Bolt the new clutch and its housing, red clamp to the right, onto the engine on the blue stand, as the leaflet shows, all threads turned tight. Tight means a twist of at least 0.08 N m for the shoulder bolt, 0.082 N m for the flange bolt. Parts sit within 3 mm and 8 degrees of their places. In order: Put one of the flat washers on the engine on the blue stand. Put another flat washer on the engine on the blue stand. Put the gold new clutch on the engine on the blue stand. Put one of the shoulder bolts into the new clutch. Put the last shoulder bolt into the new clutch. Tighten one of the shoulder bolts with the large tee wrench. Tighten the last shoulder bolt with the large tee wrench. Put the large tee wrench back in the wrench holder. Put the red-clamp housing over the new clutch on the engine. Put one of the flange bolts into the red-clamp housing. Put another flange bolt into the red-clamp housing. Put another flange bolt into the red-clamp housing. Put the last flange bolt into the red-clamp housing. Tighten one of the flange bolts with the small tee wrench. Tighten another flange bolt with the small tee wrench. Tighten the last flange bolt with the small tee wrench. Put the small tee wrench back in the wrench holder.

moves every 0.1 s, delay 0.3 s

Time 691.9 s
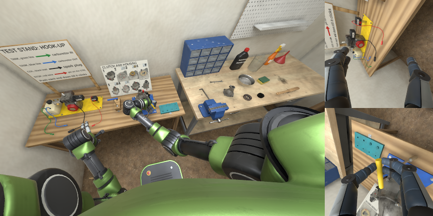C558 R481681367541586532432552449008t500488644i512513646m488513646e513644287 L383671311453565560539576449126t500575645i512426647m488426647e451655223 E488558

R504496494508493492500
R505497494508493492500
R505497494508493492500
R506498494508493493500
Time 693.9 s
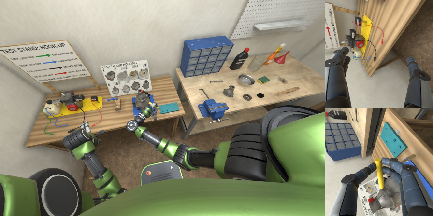C558 R486673361549554569469584456008t500488645i512513646m488513646e527652271 L383671311453565560539576449126t500575645i512426647m488426647e451655223 E488558

R502495501
R503491503
R505484508
R508480513500499501500
R512481523499497501500
R517486531499495501500
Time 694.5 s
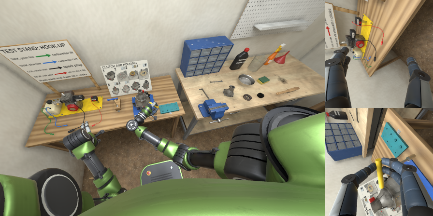C558 R487671362549554568469584456008t500488645i512513646m488513646e527652271 L383671311453565560539576449126t500575645i512426647m488426647e451655223 E488558

R521492539499493501500
R524496543499491502500
R525498545499490502500
R525499545499490502500
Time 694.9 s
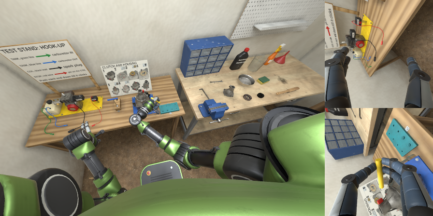C558 R490666371546555569470584454008t500488645i512513646m488513646e529652273 L383671311453565560539576449126t500575645i512426647m488426647e451655223 E488558

R525499546499490501500
R524499546499490501500
R524500545500490501500
R523502543500491501500
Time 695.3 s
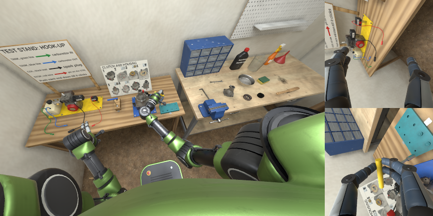C558 R498666386538557573473582449008t500488645i512513646m488513646e532653275 L383671311453565560539576449126t500575645i512426647m488426647e451655223 E488558

R521506539500492501500
R518510535500494501500
R516515529
R513519524
